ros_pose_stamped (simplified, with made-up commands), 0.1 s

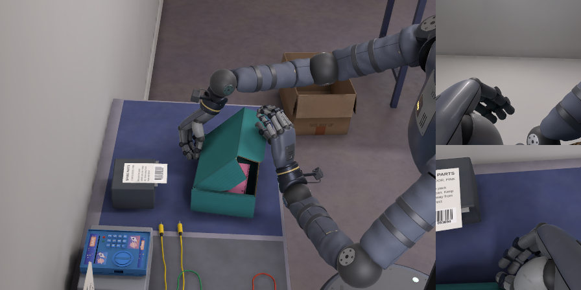R 673 -80 62, -17 52 -84, 85 -36 -39, 5, tips 17 38 124, 21 58 125, 4 58 125, -12 58 122, -28 60 109. L 493 -61 232, 72 -67 17, 23 0 -97, 41, tips 15 -17 125, 21 -73 126, 4 -73 125, -12 -74 121, -28 -75 109. Base. Camera 519 1294 1249, 5 -77 -64, -99 -11 5
right_pose: {position: {x: 0.6728, y: -0.0805, z: 0.0618}, orientation: {x: -0.821, y: -0.495, z: -0.061, w: 0.277}}
right_gripper: {position: 0.0045}
right_thumb: {thumb_x: 0.0166, thumb_y: 0.0381, thumb_z: 0.1239}
right_index: {index_x: 0.0212, index_y: 0.0577, index_z: 0.1252}
right_middle: {middle_x: 0.0039, middle_y: 0.0576, middle_z: 0.1249}
right_ring: {ring_x: -0.0123, ring_y: 0.0580, ring_z: 0.1218}
right_little: {little_x: -0.0279, little_y: 0.0600, little_z: 0.1095}
left_pose: {position: {x: 0.4934, y: -0.0613, z: 0.2321}, orientation: {x: -0.208, y: 0.608, z: -0.677, w: 0.359}}
left_gripper: {position: 0.0414}
left_thumb: {thumb_x: 0.0150, thumb_y: -0.0167, thumb_z: 0.1248}
left_index: {index_x: 0.0206, index_y: -0.0729, index_z: 0.1256}
left_middle: {middle_x: 0.0040, middle_y: -0.0734, middle_z: 0.1255}
left_ring: {ring_x: -0.0120, ring_y: -0.0740, ring_z: 0.1211}
left_little: {little_x: -0.0276, little_y: -0.0755, little_z: 0.1093}
base: {forward: 0.0000, left: 0.0000, turn_left: 0.000}

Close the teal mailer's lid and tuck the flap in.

right_pose: {position: {x: 0.6695, y: -0.0793, z: 0.0588}, orientation: {x: -0.822, y: -0.495, z: -0.061, w: 0.276}}
right_gripper: {position: 0.0136}
right_thumb: {thumb_x: 0.0122, thumb_y: 0.0288, thumb_z: 0.1257}
right_middle: {middle_x: 0.0039, middle_y: 0.0579, middle_z: 0.1250}
right_ring: {ring_x: -0.0123, ring_y: 0.0582, ring_z: 0.1217}
right_little: {little_x: -0.0278, little_y: 0.0604, little_z: 0.1095}
left_pose: {position: {x: 0.4999, y: -0.0608, z: 0.2076}, orientation: {x: -0.251, y: 0.630, z: -0.662, w: 0.319}}
left_gripper: {position: 0.0473}
left_thumb: {thumb_x: 0.0132, thumb_y: -0.0114, thumb_z: 0.1246}
left_index: {index_x: 0.0206, index_y: -0.0722, index_z: 0.1253}
left_little: {little_x: -0.0276, little_y: -0.0756, little_z: 0.1093}
